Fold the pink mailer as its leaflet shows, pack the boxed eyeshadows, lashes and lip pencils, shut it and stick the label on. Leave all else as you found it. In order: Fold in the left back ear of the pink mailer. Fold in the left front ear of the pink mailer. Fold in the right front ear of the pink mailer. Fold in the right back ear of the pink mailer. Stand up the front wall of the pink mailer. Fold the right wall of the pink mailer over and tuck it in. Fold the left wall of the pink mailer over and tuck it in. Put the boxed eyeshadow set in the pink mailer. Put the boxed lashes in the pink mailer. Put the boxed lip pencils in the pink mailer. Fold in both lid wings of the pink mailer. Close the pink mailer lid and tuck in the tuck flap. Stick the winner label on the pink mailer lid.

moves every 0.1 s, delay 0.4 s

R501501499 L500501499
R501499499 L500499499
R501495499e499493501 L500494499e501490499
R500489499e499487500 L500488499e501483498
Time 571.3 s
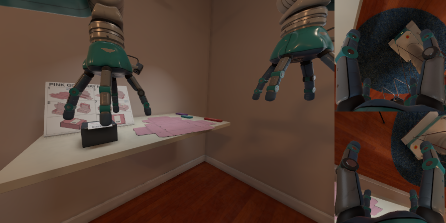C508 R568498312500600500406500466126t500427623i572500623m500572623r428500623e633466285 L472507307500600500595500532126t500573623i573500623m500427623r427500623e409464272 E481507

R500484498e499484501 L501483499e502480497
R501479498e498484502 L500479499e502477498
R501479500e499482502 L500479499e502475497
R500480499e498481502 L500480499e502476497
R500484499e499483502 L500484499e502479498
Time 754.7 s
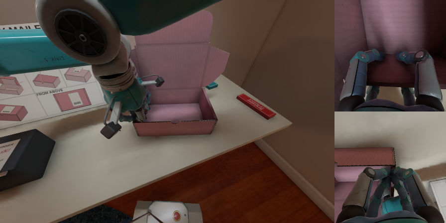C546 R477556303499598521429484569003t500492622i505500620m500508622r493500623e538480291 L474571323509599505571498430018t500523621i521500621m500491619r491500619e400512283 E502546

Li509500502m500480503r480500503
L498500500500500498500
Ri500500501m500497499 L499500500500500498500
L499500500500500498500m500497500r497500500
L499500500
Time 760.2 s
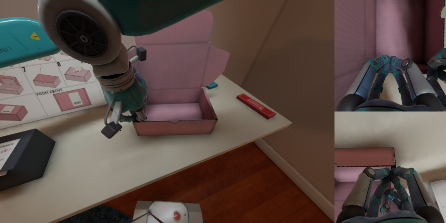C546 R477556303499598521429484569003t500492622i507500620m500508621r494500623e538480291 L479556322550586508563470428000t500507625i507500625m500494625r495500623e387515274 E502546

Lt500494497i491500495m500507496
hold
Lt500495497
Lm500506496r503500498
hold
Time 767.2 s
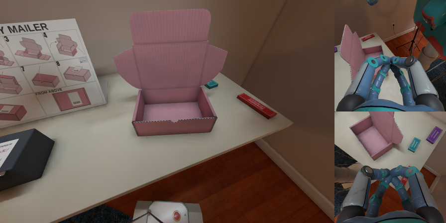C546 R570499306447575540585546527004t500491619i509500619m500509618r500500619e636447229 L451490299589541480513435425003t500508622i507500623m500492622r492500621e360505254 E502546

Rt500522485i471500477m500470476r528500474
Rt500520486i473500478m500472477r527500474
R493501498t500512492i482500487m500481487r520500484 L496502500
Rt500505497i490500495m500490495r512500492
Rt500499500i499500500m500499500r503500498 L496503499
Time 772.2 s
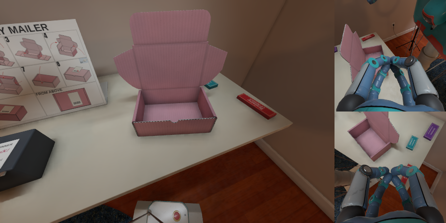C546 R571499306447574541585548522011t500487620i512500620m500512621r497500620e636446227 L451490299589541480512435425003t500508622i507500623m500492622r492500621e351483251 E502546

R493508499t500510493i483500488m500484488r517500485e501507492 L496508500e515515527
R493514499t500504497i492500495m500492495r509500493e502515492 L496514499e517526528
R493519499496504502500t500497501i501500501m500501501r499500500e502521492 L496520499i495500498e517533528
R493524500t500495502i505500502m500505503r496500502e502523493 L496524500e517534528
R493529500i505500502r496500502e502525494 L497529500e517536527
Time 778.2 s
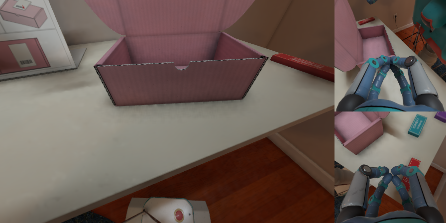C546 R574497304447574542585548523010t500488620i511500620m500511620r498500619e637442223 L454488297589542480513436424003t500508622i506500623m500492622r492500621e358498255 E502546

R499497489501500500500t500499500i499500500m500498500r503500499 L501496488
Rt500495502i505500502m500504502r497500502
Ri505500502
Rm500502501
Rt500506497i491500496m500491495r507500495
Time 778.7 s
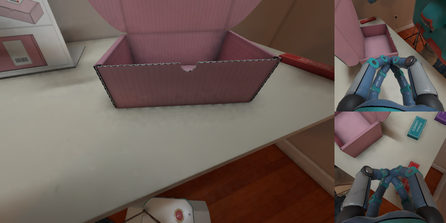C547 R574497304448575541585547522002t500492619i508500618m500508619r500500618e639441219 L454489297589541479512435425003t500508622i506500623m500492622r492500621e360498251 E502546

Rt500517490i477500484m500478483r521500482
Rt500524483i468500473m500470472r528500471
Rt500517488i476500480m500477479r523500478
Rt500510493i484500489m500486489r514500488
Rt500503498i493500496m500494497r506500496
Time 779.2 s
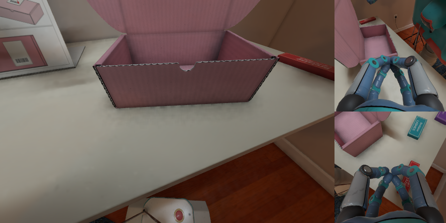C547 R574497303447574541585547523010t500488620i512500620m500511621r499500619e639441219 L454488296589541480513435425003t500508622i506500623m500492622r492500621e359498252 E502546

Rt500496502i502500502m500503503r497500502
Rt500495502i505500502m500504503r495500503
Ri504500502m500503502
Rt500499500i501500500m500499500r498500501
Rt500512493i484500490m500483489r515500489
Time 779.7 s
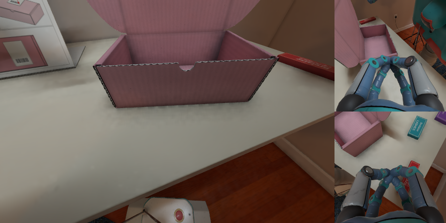C547 R574497303447574541585548523004t500491619i509500619m500509618r500500617e639441219 L454488296589541480513435425003t500508622i506500623m500492622r492500621e359498252 E502546

Rt500522485i471500477m500471476r527500475
Rt500522484i471500476m500470474r528500473
Rt500513491i481500486m500479484r520500483
Rt500506496i490500494m500488493r512500492
Rt500499500i499500500m500497499r504500499
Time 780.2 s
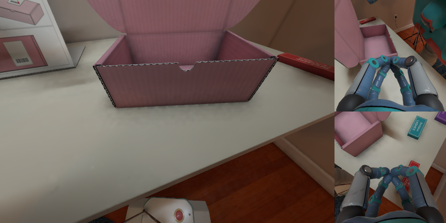C547 R574497303447574541585548523007t500489620i510500619m500510620r498500619e639441219 L454488297589541480513435425003t500508622i506500623m500492622r492500621e359498252 E502546

Rt500495502i506500503m500504503r497500503
Rm500504502r497500502
hold
R495501510501503500500t500497502i504500502m500504501r494500502
R493503530501508501500t500479506i522500506m500522506r473500508
R491506546501512501500t500458505i544500505m500546505r447500506
R491507552502514501500t500455501i550500500m500551500r442500501 Li495500497
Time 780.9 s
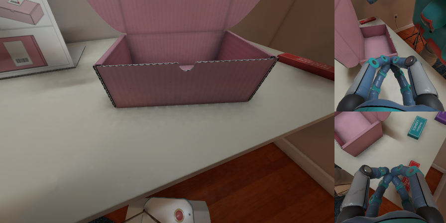C547 R574497303447574541585548523010t500488620i512500620m500512621r498500620e639441219 L454488297589541480513435425003t500508622i506500623m500492622r492500621e359498252 E502546

R490506551502514501500t500465496i537500497
R491506550502514501500t500482496i519500496m500519495
R491507550502513501500r491500497
R489507550502512501500i502500499m500502499r497500499
R486508550502510501500r500500499e477525540
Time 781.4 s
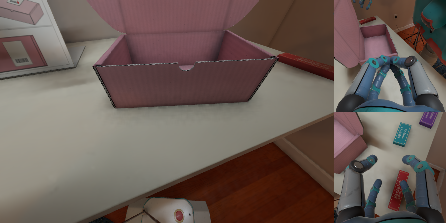C547 R573499318452573549586549513066t500460627i539500627m500539628r466500628e640456235 L454488297589541480513435425003t500508622i506500623m500492622r492500621e359498252 E502546

R484508548502508501500t500501500m500499500
R483507547502507500500t500501500
R482508548502507500500i499500500
R482508548502507500500m500499500
R483508548502507500500
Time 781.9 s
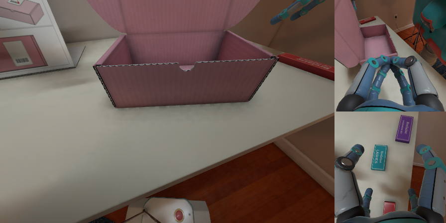C547 R568502350463569562585552493119t500434623i566500623m500566623r434500623e631470258 L454488296589541480513435425003t500508622i506500623m500492622r492500621e359498252 E502546

R483508547502506500500
R483507546502506501500
R486506536502505500500
R492503517
R498500501501501500500
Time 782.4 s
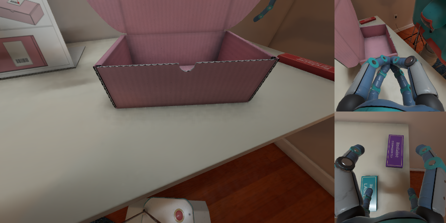C547 R561505375470567568584553484117t500435623i565500623m500565623r435500623e613477278 L454489296589541480513435425003t500508622i506500623m500492622r492500621e359498252 E502546

hold
hold
R495507504501499500500t500505500i496500500m500495500r506500500
R493515512501498500500
R493518514501498500500i496500500m500495500
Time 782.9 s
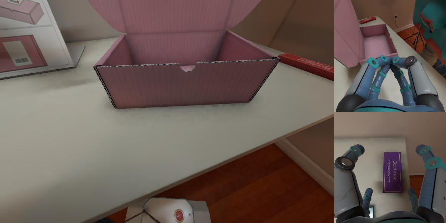C547 R555508394476565572581554479116t500435623i565500623m500565623r435500623e598478287 L454489296589541480513435425003t500508622i506500623m500492622r492500621e359498251 E502546

R493516511502499501500t500501501i497500501m500496501r504500501
R494515505t500509501i484500501m500484501r517500501
R496513500500501502500t500500501i497500501m500497501r504500501
R496511497t500508500i486500500m500486500r513500500
R494509494499501502500t500497499i507500499m500508499r492500499
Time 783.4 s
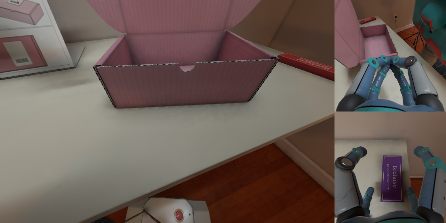C547 R554513400474564573581555481107t500440623i561500623m500560623r440500623e591480289 L454489296589541480513435425003t500508622i506500623m500492622r492500621e359498251 E502546

R495504491r492500499
Rm500512499r489500499
R499500488m500512498r489500499 L497502499
Rt500499500m500513498r488500499
Rm500513497r487500498
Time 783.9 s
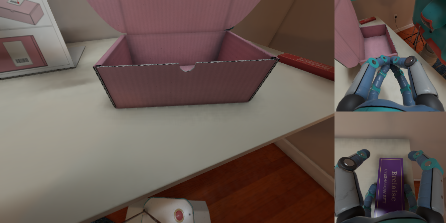C547 R552521406472562573582555484090t500445624i550500624m500549624r451500624e581483292 L454488296589541480513435425003t500508622i506500623m500492622r492500621e359498251 E502546

Rt500505500i499500500m500504499r496500499
Rt500516500i490500500m500491500r509500500
Rt500514500i489500500m500488500r510500500
Rt500510500i489500500m500488500r512500500
Rt500504500i489500500m500501500r499500500
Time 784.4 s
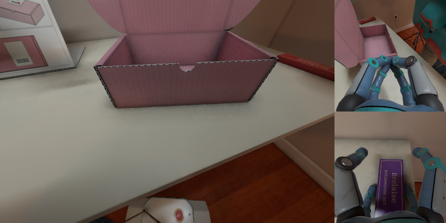C547 R552521406472562573582555485100t500441623i559500624m500555623r446500624e580483292 L454489296589541480513435425003t500508622i506500623m500492622r492500621e359498252 E502546

Ri489500500
Rt500503500i496500500
Rt500504500i495500500
Rt500505500
Rt500502500i494500499m500494500r505500500
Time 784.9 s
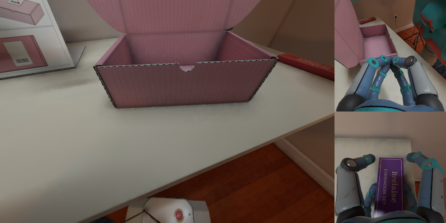C547 R552522406472562573582555484078t500456623i545500624m500548623r452500623e580483292 L454489296589541480513435425003t500508622i506500623m500492622r492500621e359498252 E502546

Rt500508499i486500497m500484499r515500499
Rt500514496i477500493m500474496r526500495
Rt500516495i476500492m500470494r530500493
Rt500495501i509500502m500493500r507500500
Rm500489500r510500500
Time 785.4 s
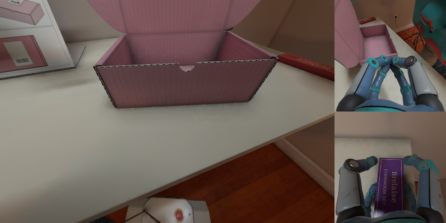C547 R552522406472562573582555484074t500461623i538500623m500548623r452500623e580483292 L454489296589541480513435425003t500508622i506500623m500492622r492500621e359498252 E502546

Rm500488500r511500500
Rm500485500r514500500
Rm500484499r515500499
Rm500482498r517500498
Ri501500500m500480498r518500498
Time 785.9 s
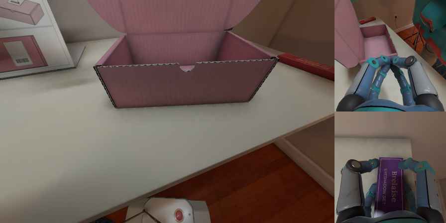C547 R552522406472562573582555484069t500464623i532500622m500547623r453500623e580483292 L454489296589541480513435425003t500508622i506500623m500492622r492500621e359498252 E502546

R499494488m500479497r520500497
R499489487499503503500m500477497r521500497
R499484487m500476496r523500496
R499482488m500474495r525500496
R499479486m500473495r526500495
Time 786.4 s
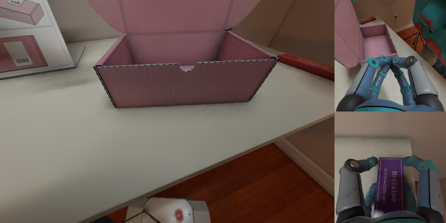C547 R552522406472562573582555484071t500462623i537500623m500547624r454500624e580483292 L454489296589541480513435425003t500508622i506500623m500492622r492500621e359498252 E502546

R499475481500502501500m500472494r527500495e512494498
R500474476500501500500m500470493r529500494e519493496
R500472476500500501500m500469493r530500493
R498479480m500468492r532500492
R497490488m500467491r533500492
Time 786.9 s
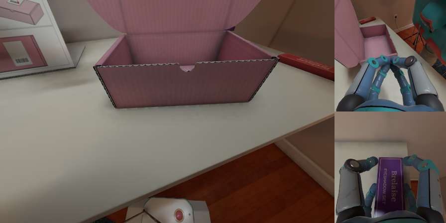C547 R554515404473563573581555483070t500462623i538500623m500546624r454500624e585481291 L454489296589541480513435425003t500508622i506500623m500492622r492500621e359498251 E502546

Rm500466490r534500491
Rm500465490r535500490
Rm500464489r537500489
Rm500463488r538500489
Rm500461488r539500488
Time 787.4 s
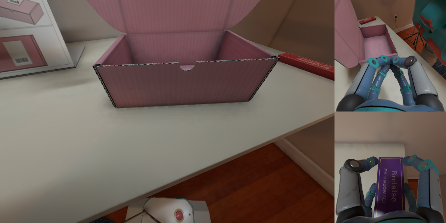C547 R555506397473562574581556483070t500462623i538500623m500546624r454500624e596477288 L454488296589541480513435425003t500508622i506500623m500492622r492500621e359498252 E502546

Rm500460487r540500487
Rm500459486r541500486
Rr543500485
Rm500458485
Rm500457485r543500485
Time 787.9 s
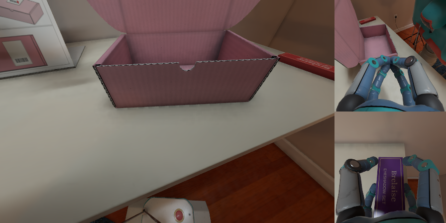C547 R555506397473562573581556483069t500462623i538500623m500545624r454500624e596477288 L454488296589541480513435425003t500508622i506500623m500492622r492500621e359498252 E502546

hold
hold
hold
hold
hold
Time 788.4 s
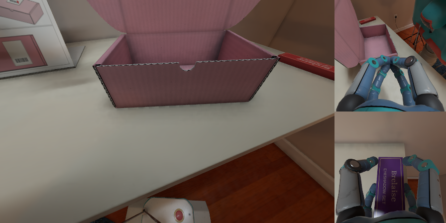C547 R555506397473562573581556483069t500462623i538500623m500545624r454500624e596477288 L454488296589541480513435425003t500508622i506500623m500492622r492500621e359498252 E502546

hold
hold
hold
hold
hold
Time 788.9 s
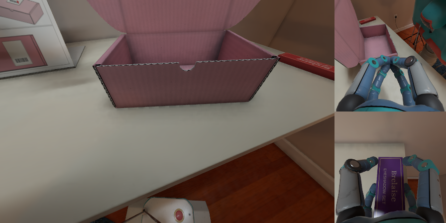C547 R555506397473562573581556483069t500462623i538500623m500545624r454500624e596477288 L454488296589541480513435425003t500508622i506500623m500492622r492500621e359498252 E502546

hold
hold
hold
R503496475500499500500
R509493455500498500500
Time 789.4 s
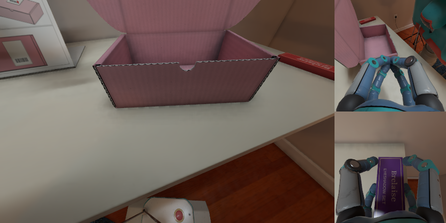C547 R555506397473562573581556483069t500462623i538500623m500545624r454500624e596477288 L454488296589541480513435425003t500508622i506500623m500492622r492500621e359498252 E502546

R513492446500497500500e543504472
R512492445500496500500e540499471
R510493446
R511494446499497499500
R510494445499495499500
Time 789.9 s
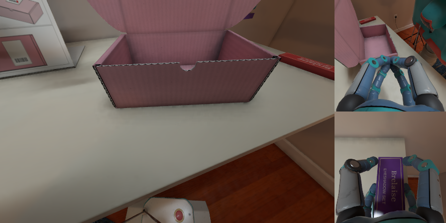C547 R559504386471562573581556485069t500462623i538500623m500545624r454500624e605478283 L455488296589541480513435425003t500508622i506500623m500492622r492500621e359498251 E502546

R509494445499494500500
R503495445499492500500e527488461
R498496444499489500500e524483460
R495496444499487500500
R494496444499487500500
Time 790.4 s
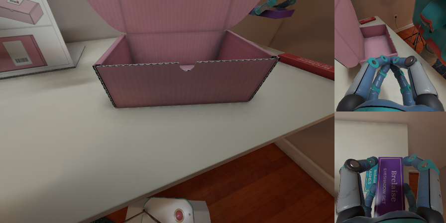C547 R566501358467562572583556490069t500462623i538500623m500545624r454500624e626475264 L454488296589541480513435425003t500508622i506500623m500492622r492500621e359498252 E502546

R493497445499487500500
R491497447499486500500
R485497458499484501500
R478498472498483501500
R474499478498482501500
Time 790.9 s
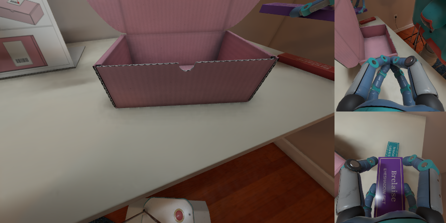C547 R567499329453562563583556507069t500462623i538500623m500545624r454500624e638464243 L454488296589541480513435425003t500508622i506500623m500492622r492500621e359498252 E502546

R473500478499481501500
R473500478499481500500
R472500479499482500500
R462500486500483500500
R450500494500484499500
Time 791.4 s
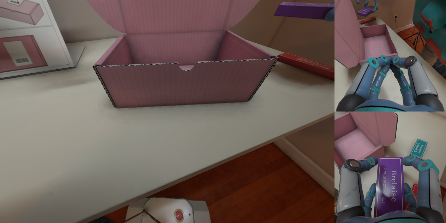C547 R560498312437562548578556530069t500462623i538500623m500545624r454500624e641455232 L454488296589541480513435425003t500508622i506500623m500492622r492500621e359498252 E502546

R444501499499485499500
R442501500499485499500
R442501498500487500500e471525545
R444501498500489500500
R446502499500492500500
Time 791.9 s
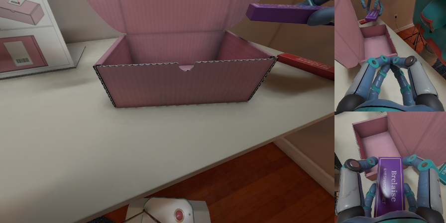C547 R540497303424561522562556555069t500462623i538500623m500545624r454500624e638465245 L454488296589541480513435425003t500508622i506500623m500492622r492500621e359498252 E502546

R447503499500495500500
R447502499500496500500
R450501498500496500500
R467501498
R487501498501499499500
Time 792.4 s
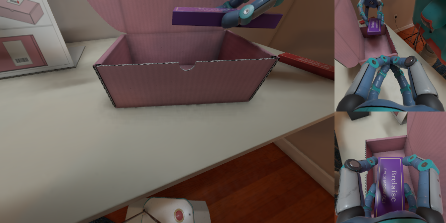C547 R512498303421561506549556567069t500462623i538500623m500545624r454500624e619475272 L454488296589541480513435425003t500508622i506500623m500492622r492500621e359498252 E502546

R497501497
hold
hold
hold
R499514499499498500500
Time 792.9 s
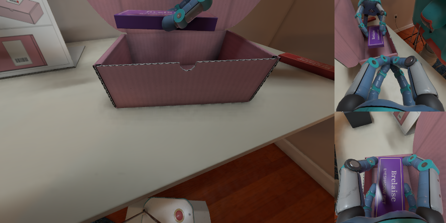C547 R496498303421562502546556569069t500462623i538500623m500545624r454500624e603477284 L454488296589541480513435425003t500508622i506500623m500492622r492500621e359498252 E502546

R501526500500496500500
R501532500500496499500
R499531499
R498531498
R498530497
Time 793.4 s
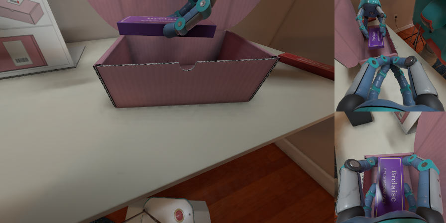C547 R497502303421561500544556570069t500462623i538500623m500545624r454500624e603478284 L454488296589541480513435425003t500508622i506500623m500492622r492500621e359498252 E502546

R498522497
R497514497
R497510498
R497509498
R497506497
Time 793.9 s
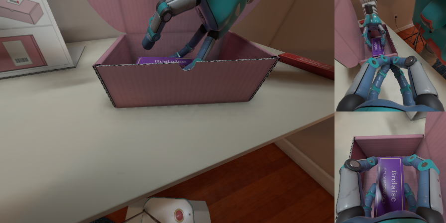C547 R497517304421561499542556571069t500462623i538500623m500545624r454500624e604489281 L454488296589541480513435425003t500508622i506500623m500492622r492500621e359498252 E502546

R497503497500499500500
R498501497
hold
hold
R497503497
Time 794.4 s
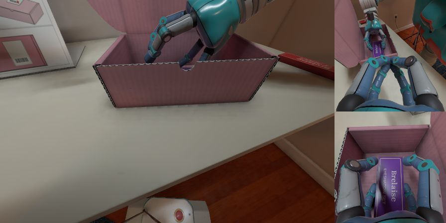C547 R497522304421562499542556571069t500462623i538500623m500545624r454500624e604492280 L454488296589541480513435425003t500508622i506500623m500492622r492500621e359498252 E502546

R497506497
R497506497
hold
hold
hold
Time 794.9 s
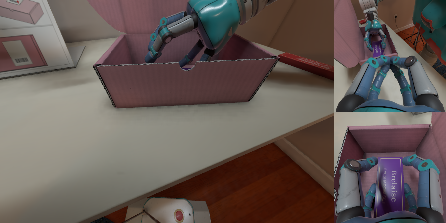C547 R497522304421561498542556572069t500462623i538500623m500545624r454500624e604492279 L454488296589541480513435425003t500508622i506500623m500492622r492500621e359498252 E502546

R497502497t500489500i511500500m500466490r535500490
Rt500481500i520500500m500474495r527500495
R496501497t500482500m500477496r524500496
Rm500479497r522500497
Rm500481498r520500498
R497500497m500483498r518500498
Rm500485499r516500499
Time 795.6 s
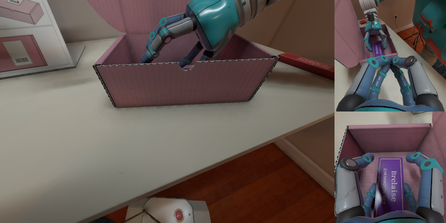C547 R497522304421561498542556572082t500449624i550500624m500545624r454500624e604493279 L454488296589541480513435425003t500508622i506500623m500492622r492500621e359498252 E502546

R497500498m500487499r514500499
Rm500489499r513500499
R497500497m500491500r511500500
R496499497m500493500r509500500
Rm500495500r507500500
Rm500497500r504500500
Rm500499500r502500500
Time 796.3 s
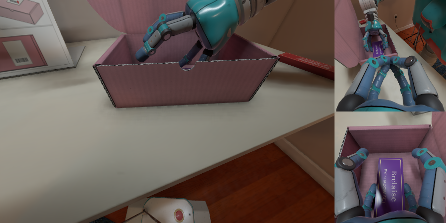C547 R497522304421561498542556571091t500442623i557500623m500547624r453500624e603492280 L454488296589541480513435425003t500508622i506500623m500492622r492500621e359498252 E502546

R497500497m500500499r500500499
Rm500501500r498500500
Rm500502500r497500500
R498501498m500504500r496500500
Rm500505499r494500499
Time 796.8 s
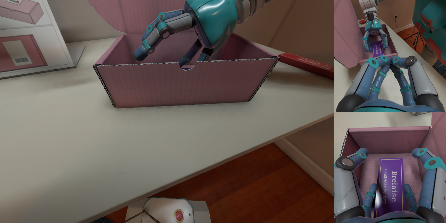C547 R497522304421561498542556571093t500442623i557500623m500549624r452500624e603492280 L454488296589541480513435425003t500508622i506500623m500492622r492500621e359498252 E502546

Rm500506499r493500499
Rm500505499
Rm500505500
Rm500505500r496500500
Rm500506499
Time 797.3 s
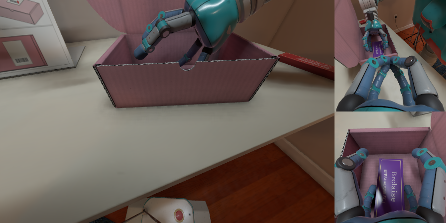C547 R497521304421561498542556572096t500442623i557500623m500552624r448500624e603492280 L454488296589541480513435425003t500508622i506500623m500492622r492500621e359498252 E502546

Rr496500499 Lm500502498
Rm500507499r495500499
Li495500498m500502499
Rm500507499
Rr495500499 Lm500503499
Rm500507499
hold
Rm500507499
hold
Rm500508499
hold
Rr496500500
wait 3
Rm500508498
hold
R498496497t500503500i496500500m500499500r502500500
R500483498t500509500i487500501m500488501r513500501e514490495
R500467498500501499500t500517500i476500499m500474500r525500500
R501457497500503499500t500521498i470500496m500468497r531500497
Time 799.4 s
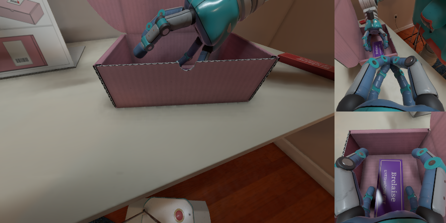C547 R497521304421561498542556572101t500442623i557500623m500557623r442500623e603492280 L454488296589541480513435425004t500508622i506500623m500491622r492500621e359498252 E502546

R507459496500504498500t500494499i508500499m500506499r493500499
R519468496500504497500t500487500 Lm500504499
R531479495499504495500
R542490494499505493500i510500500
R548497494499507492500i504500500
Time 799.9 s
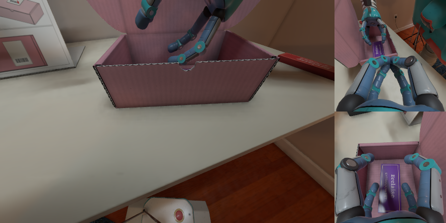C547 R498508304421561500543556571067t500458623i537500623m500539623r462500623e605483282 L454488296589541480513435425004t500508622i506500623m500491622r492500621e359498252 E502546

R550499495499508492500e546486454
R550500497499509493500e540485452
R549502500498511493500e537488450
R550503501498513493500e530485450
R549503502498514494500
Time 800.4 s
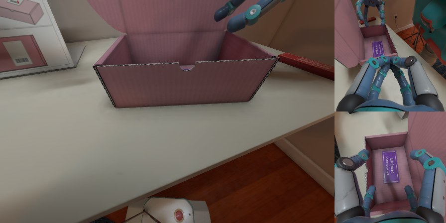C547 R518498303427568507555552565095t500445623i554500623m500554623r446500623e619472273 L454488296589541480513435425003t500508622i506500623m500492623r492500621e359498252 E502546

R546503504498515494500
R541504508497515493500
R532504516497515493500
R522505524496516493500
R516506529495517493500
